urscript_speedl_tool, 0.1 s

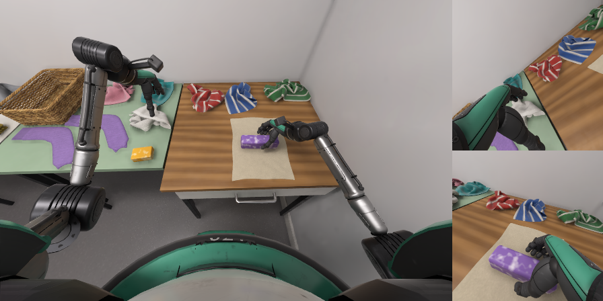R 153 500 404, -46 89 -1, -2 0 100, 67, tips 15 6 124, 21 88 125, 4 87 125, -12 88 121, -28 90 109. L -244 338 440, 0 100 0, 0 0 -100, 96, tips 15 12 123, 21 -106 124, 4 -106 125, -13 -107 122, -28 -104 102. Base. Head 0 52. Camera 1346, 0 82 57, 100 0 0

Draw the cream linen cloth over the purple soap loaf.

speedl(in_tool([0.026, -0.005, -0.095, 0.01, -0.18, -0.11]), a=5) # right
rq_move(77) # right
set_thumb([0.000, 0.000, 0.000]) # right
set_index([0.000, 0.000, 0.000]) # right
set_middle([0.000, 0.000, 0.000]) # right
set_ring([0.000, 0.000, 0.000]) # right
set_little([0.000, 0.000, 0.000]) # right
speedl(in_tool([0.000, 0.000, 0.000, 0.00, 0.00, 0.00]), a=5) # left
rq_move(0) # left
set_thumb([0.000, 0.000, 0.000]) # left
set_index([0.000, 0.000, 0.000]) # left
set_middle([0.000, 0.000, 0.000]) # left
set_ring([0.000, 0.000, 0.000]) # left
set_little([0.000, 0.000, 0.000]) # left
set_base([0.000, 0.000, 0.00])
set_head([0.00, 0.00])
